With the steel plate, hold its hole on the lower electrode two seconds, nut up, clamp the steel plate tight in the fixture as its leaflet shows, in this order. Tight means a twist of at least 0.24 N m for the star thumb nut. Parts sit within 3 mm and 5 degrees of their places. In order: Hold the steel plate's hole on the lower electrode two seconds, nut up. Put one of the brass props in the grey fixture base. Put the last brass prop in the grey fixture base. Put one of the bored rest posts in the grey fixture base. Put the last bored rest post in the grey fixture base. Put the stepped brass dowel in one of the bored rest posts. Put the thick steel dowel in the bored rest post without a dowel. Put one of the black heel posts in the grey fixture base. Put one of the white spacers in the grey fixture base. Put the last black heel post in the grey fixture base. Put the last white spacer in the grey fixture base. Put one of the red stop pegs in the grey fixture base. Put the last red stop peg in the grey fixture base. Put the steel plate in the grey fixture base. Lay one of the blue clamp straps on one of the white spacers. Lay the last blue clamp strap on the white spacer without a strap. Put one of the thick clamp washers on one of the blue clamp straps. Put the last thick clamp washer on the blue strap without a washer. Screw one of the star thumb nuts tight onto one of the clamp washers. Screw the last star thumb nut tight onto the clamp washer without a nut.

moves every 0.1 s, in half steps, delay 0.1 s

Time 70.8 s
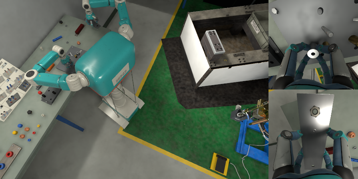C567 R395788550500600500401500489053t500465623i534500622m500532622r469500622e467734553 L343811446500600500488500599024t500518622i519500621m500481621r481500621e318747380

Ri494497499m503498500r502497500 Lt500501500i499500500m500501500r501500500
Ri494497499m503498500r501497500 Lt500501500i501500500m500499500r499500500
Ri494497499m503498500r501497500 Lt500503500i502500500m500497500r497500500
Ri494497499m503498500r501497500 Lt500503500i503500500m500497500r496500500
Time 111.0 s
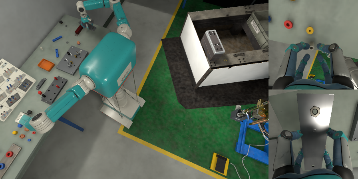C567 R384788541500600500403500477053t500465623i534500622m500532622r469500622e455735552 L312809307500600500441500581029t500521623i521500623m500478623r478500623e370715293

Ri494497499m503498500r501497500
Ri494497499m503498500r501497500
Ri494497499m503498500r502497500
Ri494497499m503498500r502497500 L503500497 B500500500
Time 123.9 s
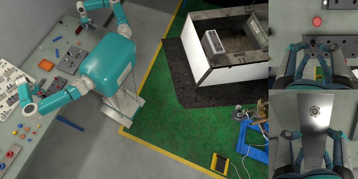C567 R384788541500600500403500477053t500465622i534500622m500532622r469500622e455734552 L300803370500600500464500593030t500522623i522500623m500478623r478500623e342735313

Ri494497499m503498500r501497500 L503540497i499500500m500501500
Ri494497499m503498500r501497500 L502530499
Ri494497499m503498500r502497500 L502516500
Ri494497499m503498500r502497500 L502506500t500494500i496500500m500505500r505500500
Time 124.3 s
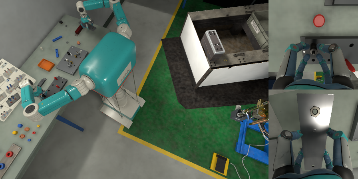C567 R384788541500600500403500477053t500465622i534500622m500532623r469500622e455734552 L301811370500600500464500593029t500521623i521500623m500479623r479500623e342738313

Ri494497499m503497499r502497499 L502502499
Ri494497499m503497499r501497499 Lt500494500i495500500m500505500r505500500
Ri494497499m503497499r501497500 Lt500496500i495500500m500505500r505500500
Ri494497499m503498500r501497500 Lt500500499i495500500m500504500
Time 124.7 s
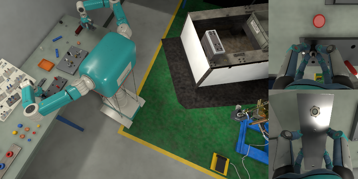C567 R384788541500600500403500477053t500465623i534500622m500531622r469500622e455734552 L301811370500600500464500593018t500515624i517500623m500484623r484500624e341738313

Ri494497499m503498500r501497500 Lt500495497i495500497m500506497r506500497
Ri494497499m503498500r502497500 Lt500490495i488500494m500513493r513500493
Ri494497499m503498500r502497500 L500488498t500485493i483500490m500518489r518500489
Ri494497499m503498500r502497500 L500468500i482500490
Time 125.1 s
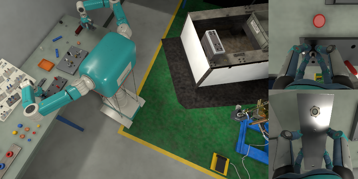C567 R384788541500600500403500477053t500465623i534500622m500532622r469500622e455734552 L301811369500600500464500593015t500514623i515500623m500485623r486500623e342738313

Ri494497499m503498500r501497500 L503444507t500487493
Ri494497499m503497499r501497500 L509424523t500489494i485500491m500515491r514500492
Ri494497499m503497499r501497500 L515418549
Ri494497499m503497499r502497499 L524428580t500488493i483500490m500517490r516500491
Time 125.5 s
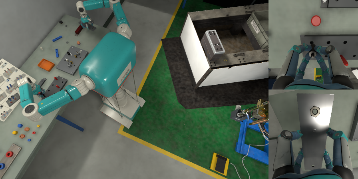C567 R384788541500600500403500477053t500465623i534500622m500532622r469500622e455734552 L302797375500600500464500593014t500513623i515500622m500486622r487500622e341734315

Ri494497499m503498500r502497500 L532446602i482500490m500518490
Ri494497499m503498500r502497500 L534462611e459502577
Ri494497499m503498500r501497500 L537474615
Ri494497499m503498499r502497499 L539482616
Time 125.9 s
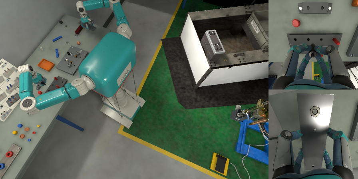C567 R384788541500600500403500477053t500465623i534500622m500532622r469500623e455734552 L309789399500600500464500593014t500513623i515500622m500486622r487500622e332735331

Ri494497499m503498499r502497499 L539488616
Ri494497499m503498500r501497500 L537494615
Ri494497499m503498500r501497500 L536498617500500500500
Ri494497499m503498500r501497500 L538502618
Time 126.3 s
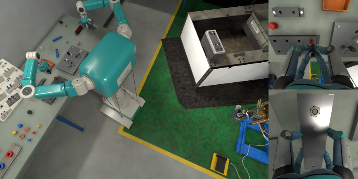C567 R384788541500600500403500477053t500465622i534500622m500532622r469500622e455734552 L317788425500600500463500593014t500513623i515500622m500486622r487500622e327738354

Ri494497499m503498500r502497500 L539508616
Ri494497499m503498500r502497500 L535516613
Ri494497499m503498500r502497500 L534526609
Ri494497499m503497499r501497499 L533540598
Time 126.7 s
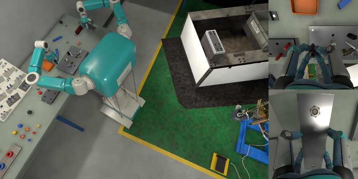C567 R384788541500600500403500477054t500465622i534500622m500532623r469500622e455734552 L325792451500600500463500593014t500513623i515500622m500486622r487500622e330741379

Ri494497499m503497499r501497499 L525550576
Ri494497499m503497499r501497499 L516552545
Ri494497499m503498500r501497500 L508542518
Ri494497499m503498500r501497500 L503518505
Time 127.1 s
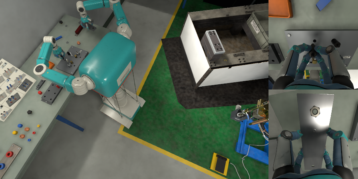C567 R384788541500600500403500477053t500465623i534500622m500531622r469500622e455734552 L328803462500600500463501593014t500513623i515500622m500486622r487500622e334747391

Ri494497499m503498500r501497500
Ri494497499m503498500r502497500
Ri494497499m503498500r502497500
Ri494497499m503498500r502497500
Ri494497499m503497499r501497500
Ri494497499m503497499r501497500 L502500499
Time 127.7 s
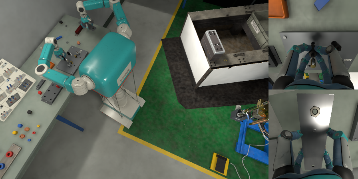C567 R384788541500600500403500477053t500465622i534500622m500532623r469500622e455734552 L328804463500600500463500593014t500513623i515500622m500486622r487500622e334747391

Ri494497499m503497499r501497500 L502506499
Ri494497499m503498500r502497500 L502508499
Ri494497499m503499500r502497500 L502508500
Ri494497499m503499500r502497500 L502508500m501518490
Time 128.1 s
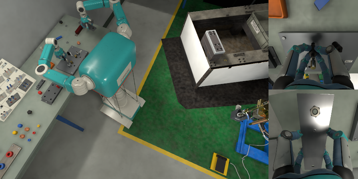C567 R384788541500600500403500477053t500465623i534500622m500532622r469500622e455734552 L328806463500600500463500593014t500513623i515500622m500486622r487500622e335748391

Ri494497499m503498500r502497500 L502506499m501518490
Ri494497499m503498499r501497499 L502506499m501518490
Ri494497499m503498499r502497499 L502506499m501518490
Ri494497499m503498499r501497499 L502506499m501518490
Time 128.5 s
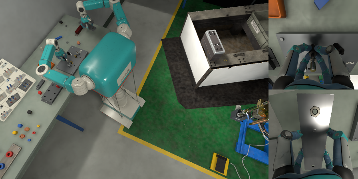C567 R384788541500600500403500477053t500465622i534500622m500532622r469500622e455734552 L328809463500600500463500593014t500513623i515500622m500486622r487500622e335749391

Ri494497499m503498500r501497500 L500506498m502518490
Ri494497499m503498500r501497500 L500506498m502518490
Ri494497499m503498500r501497500 L502508499m502518490
Ri494497499m503498500r502497500 L502506499m502518490
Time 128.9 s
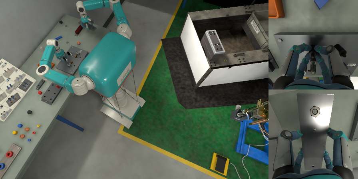C567 R384788541500600500403500477053t500465622i534500622m500532622r469500622e455734552 L328811463500600500464500593014t500513623i515500622m500486622r487500622e335750391

Ri494497499m503498500r502497500 Lm502518490
Ri494497499m503498500r502497500 L500496498m502518490
Ri494497499m503498500r501497500 Lm502518490
Ri494497499m503498500r501497500 Lm502518490
